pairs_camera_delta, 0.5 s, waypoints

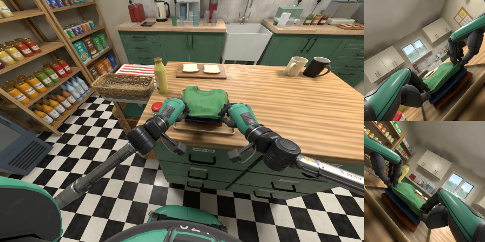R 156 -18 470, -19 0 98, -23 -97 -4, 2, tips 16 39 124, 20 57 127, 4 56 127, -13 47 121, -27 49 110. L 15 -34 485, 37 3 93, -36 93 11, 0, tips 16 -38 125, 22 -52 126, 3 -48 126, -13 -47 122, -27 -49 110. Base. Head 9 43. Camera 1309, -2 -65 -76

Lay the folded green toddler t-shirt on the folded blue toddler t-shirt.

R: position x=-1 y=+0 z=+0 rotation rx=-0.5 ry=+0.0 rz=+0.0 grip=-2 thumb thumb_x=+1 thumb_y=+12 thumb_z=-5 index index_x=+1 index_y=-8 index_z=-4 middle middle_x=+0 middle_y=-1 middle_z=-3 ring ring_x=-1 ring_y=+10 ring_z=+1 little little_x=-2 little_y=+11 little_z=+1 | L: position x=+0 y=-1 z=+0 rotation rx=-0.5 ry=+0.3 rz=+0.4 thumb thumb_x=+1 thumb_y=-14 thumb_z=-7 index index_x=-2 index_y=+5 index_z=-3 middle middle_x=+1 middle_y=-3 middle_z=-2 ring ring_x=+0 ring_y=-9 ring_z=+0 little little_x=-2 little_y=-8 little_z=+1 | base forward=+0 left=+0 turn_left=+0.0
